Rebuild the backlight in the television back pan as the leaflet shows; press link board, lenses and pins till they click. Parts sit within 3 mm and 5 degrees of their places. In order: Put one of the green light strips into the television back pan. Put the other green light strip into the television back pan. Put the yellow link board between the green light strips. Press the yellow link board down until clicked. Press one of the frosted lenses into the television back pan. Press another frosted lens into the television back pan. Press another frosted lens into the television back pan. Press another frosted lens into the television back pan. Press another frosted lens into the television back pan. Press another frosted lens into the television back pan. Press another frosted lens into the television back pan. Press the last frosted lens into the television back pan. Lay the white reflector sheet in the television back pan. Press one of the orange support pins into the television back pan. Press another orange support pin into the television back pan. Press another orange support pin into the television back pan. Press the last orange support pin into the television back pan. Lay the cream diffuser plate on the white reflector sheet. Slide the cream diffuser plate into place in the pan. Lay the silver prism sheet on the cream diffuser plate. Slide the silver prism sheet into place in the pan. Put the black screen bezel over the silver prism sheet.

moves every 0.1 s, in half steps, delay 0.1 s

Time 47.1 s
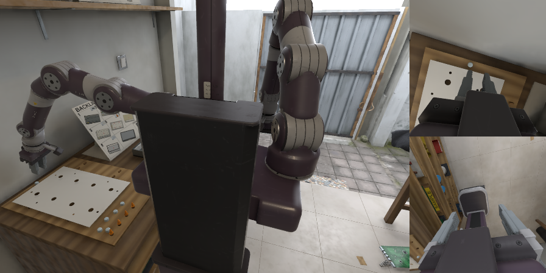C530 R557621442500600501595500468094e557499415 L320638429467593512521494598025e391537412

L466536488495514510500
L485536494
L497522499
hold
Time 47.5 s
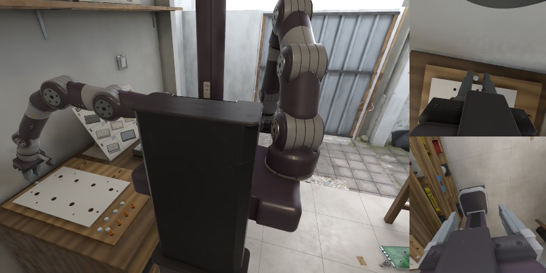C530 R557621442500600501595500468094e557499415 L312645426462592513532500595025e388548410

hold
hold
hold
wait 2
L501512497
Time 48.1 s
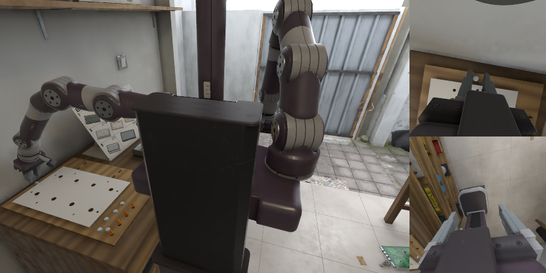C530 R557621442500600501595500468094e557499415 L312646426462591513531500595025e388549410

L501524497
L501528497501502502500
L502522499
L502512499
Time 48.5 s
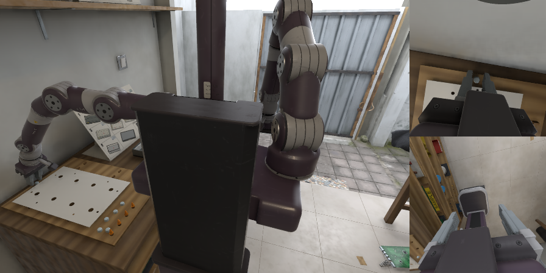C530 R557621442500600501595500468094e557499415 L312650426461591513532500595025e387552410

hold
hold
L502498499500500500474
hold
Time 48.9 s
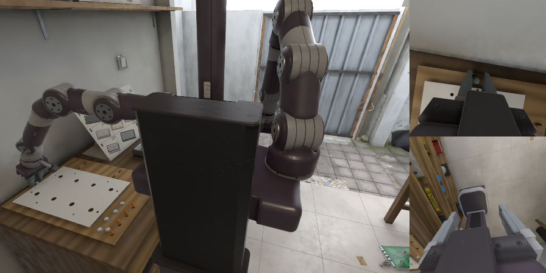C530 R557621442500600501595500468094e557499415 L312652426461591513532500595026e387554410

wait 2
L502494499
L506470500
L514444504499498498500
L537428515497494492500
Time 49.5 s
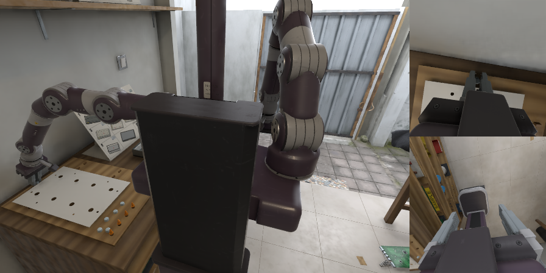C530 R557621442500600501595500468094e557499415 L312650426461591513532500595014e387552410

L565432524495488485500
L590452534493486481500
L602474539493484479500
L608486543491484480500
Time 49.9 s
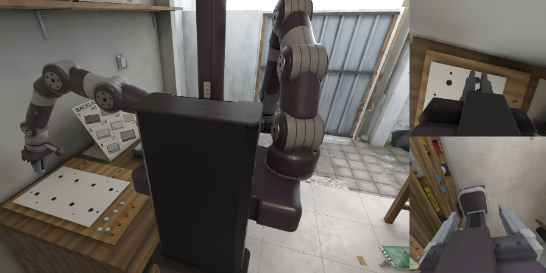C530 R557621442500600501595500468094e557499415 L321638429466593509527500596014e392535415

L610490542491484480500
L612492542490486482500
L609490540489488487500
L607490541486490490500
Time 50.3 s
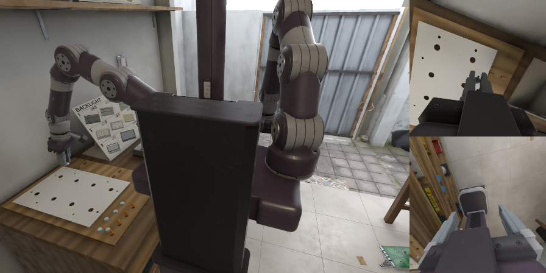C530 R557621442500600501595500468094e557499415 L345636439478598499515504599014e399525424

L607492541487492494500
L607494539486496496500
L607492539487498498500
L605492540490500501500
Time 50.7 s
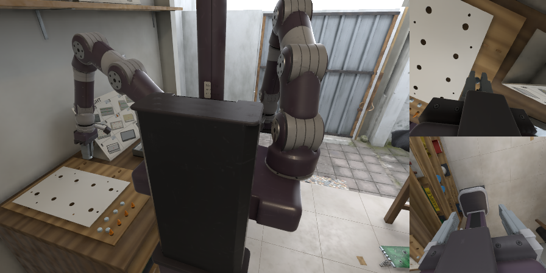C530 R557621442500600501595500468094e557499415 L367634448482598489510512599014e409519434

L603494541491502503500
L603496541491504505500
L603496541494506508500
L601494541499508509500
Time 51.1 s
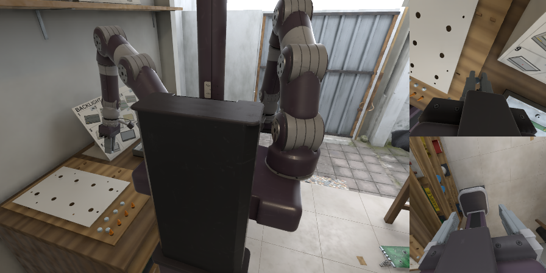C530 R557621442500600501595500468094e557499415 L388633457479596483510520597014e421515445

Re499500498 L601494541501510510500e573490547
L602496543501512510500
L600498544506514511500
L599500546510514509500
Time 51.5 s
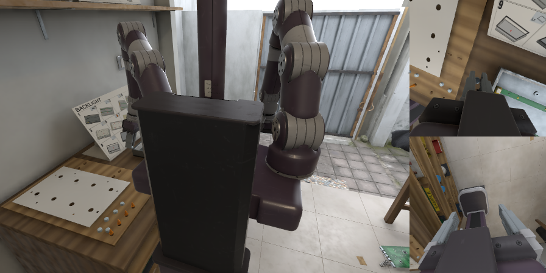C530 R557621442500600501595500468094e557499414 L408632467470594484516521596014e437513455

L599498546513514508500
L601500548515512507500
L601502548519512506500
Re499500498 L597504549520512504500e578506511
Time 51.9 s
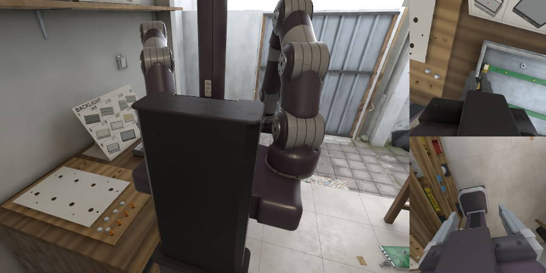C530 R557621442500600501595500468094e557499414 L429633477463593495524515596014e455513459

L592510544522510501500
L576524535517508500500
L553538526513506500500
L531542515508504499500
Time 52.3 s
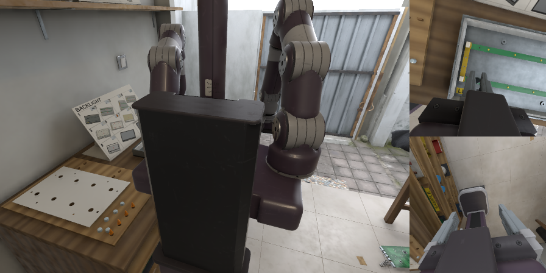C530 R557621442500600501595500468094e557499414 L447635486460591510530503595014e469516461

L513536506
L504522501
hold
hold
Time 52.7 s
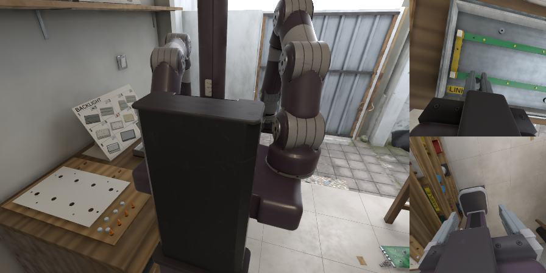C530 R557621442500600501595500468094e557499414 L451643488461591514532499595014e473523464

hold
hold
hold
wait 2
L500514500
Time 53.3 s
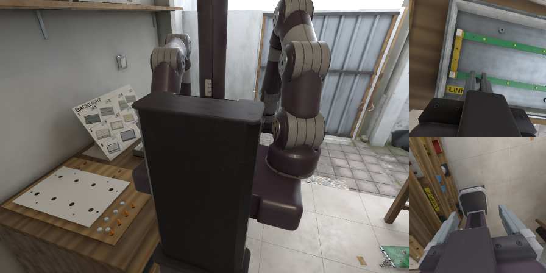C530 R557621442500600501595500468094e557499414 L451643488461591514532499595014e473523464

Re499500498 L503526503e503530503
L503528503e503530501
Re501500504 L502520499e501524497
R501498497 L499514498
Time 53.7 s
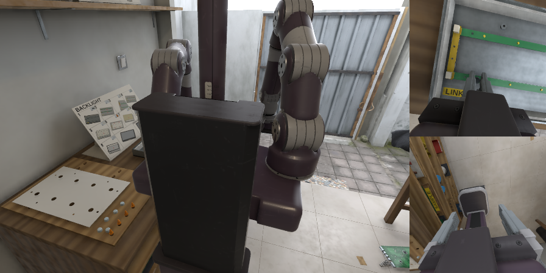C530 R557622442500600501595500468094e557500414 L452648489461591514532499595014e473528465

L499514498
L501516497
L501516497
hold
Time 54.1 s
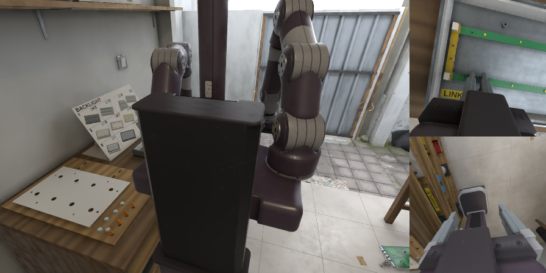C530 R557621442500600501595500468094e557499414 L452650489460591514532499595014e473530465

hold
hold
Re500500500 L499508498e497508492
L499502498499500498512
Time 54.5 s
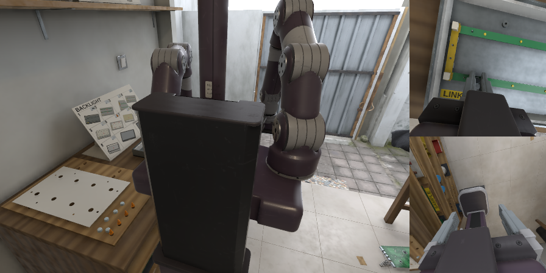C530 R557622442500600501595500468094e557499415 L452651489460591514532499595014e473531465

hold
hold
hold
L500498500
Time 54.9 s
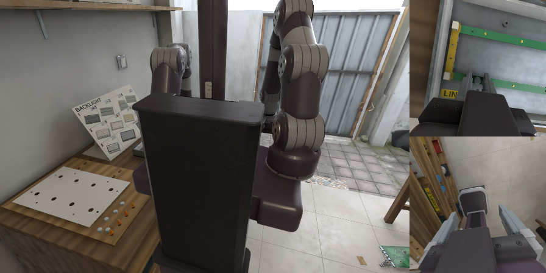C530 R557622442500600501595500468094e557499414 L452651489461591514532499595026e473531463

L500478500
L500454500e499460479
L501434497e498448469
Re500500500 L501426496e498440471
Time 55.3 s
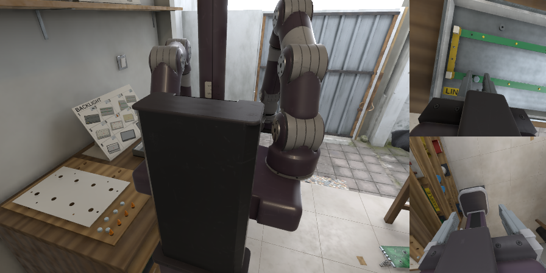C530 R557622442500600500595500468094e557499414 L452645489461591514532499595026e473527462

L501436497
L499456498
L499478498
hold
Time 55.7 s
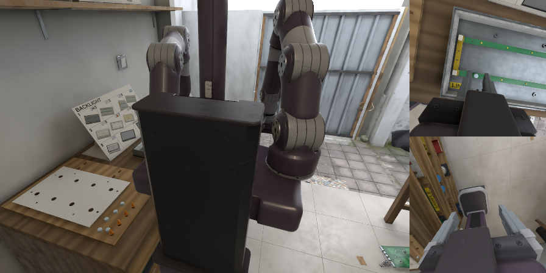C530 R557621442500600501595500468094e557499414 L452634489461591514532499595026e472516456

hold
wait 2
B500500501
B505497508
B513492521
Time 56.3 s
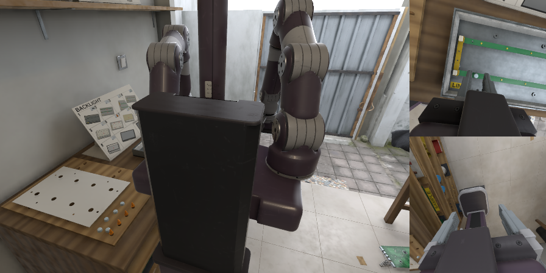C530 R557621442500600501595500468094e557499414 L452633489461591514532499595026e472516456

L503498501 B522487536
B530483549
B538479561
B543476569
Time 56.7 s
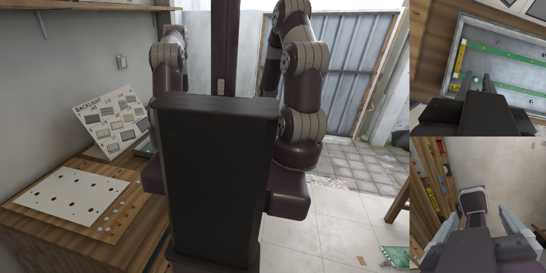C530 R557621450500600501597500475094e559499425 L448633489460591511525499597026e471516459

B546474574
B548474576
B547475574
B543477569
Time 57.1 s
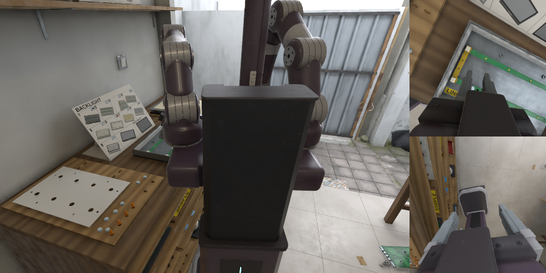C530 R554622477500600500600500498094e562499450 L440633490459591502502499600026e469516465

B537479561
B530483550
B522487536
B513492521
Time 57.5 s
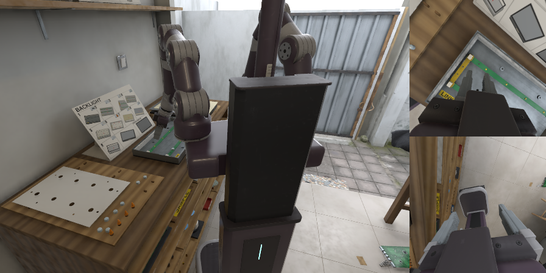C530 R548622497500600500599500516094e560499471 L432633489459591494484499599026e465515469

hold
hold
hold
hold
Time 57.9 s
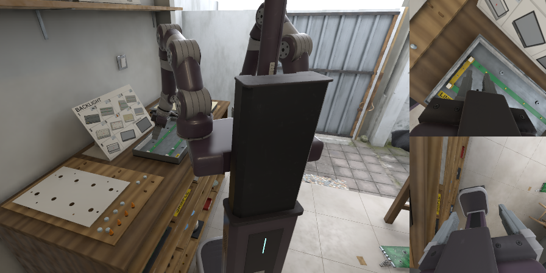C530 R546622500500600500598500519094e559499475 L431633489459591493480499598026e465515470

hold
hold
hold
hold
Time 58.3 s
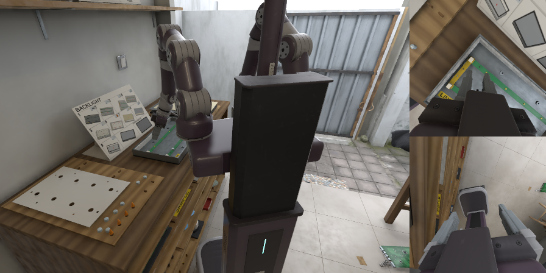C530 R546622500500600500598500519094e559499476 L430633489459591492480499598026e464516470

L497498472494504496500
L494498445486506490500
L490496421480510484500
L488496405474512479500
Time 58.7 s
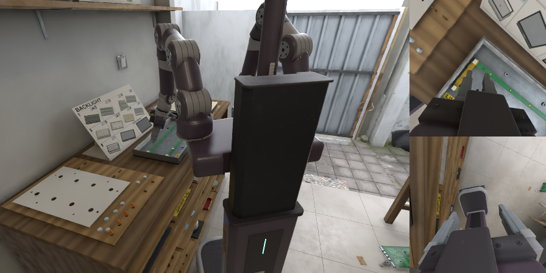C530 R546621500500600500598500519094e559499476 L430633484462592489483504598026e462515468

L486496393473512478500
L487498388474510475500
L487498388480506473500
L487498390486502471500
